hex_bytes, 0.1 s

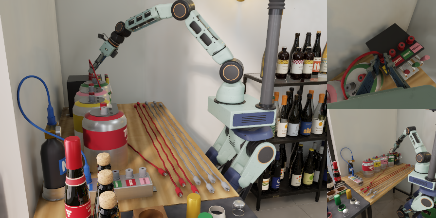R -386 291 1693, -64 76 10, 16 0 99, 16. Base. Camera 551, 0 29 96, 100 0 0

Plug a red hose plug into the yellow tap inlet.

7F3800811800800800FFF800800800
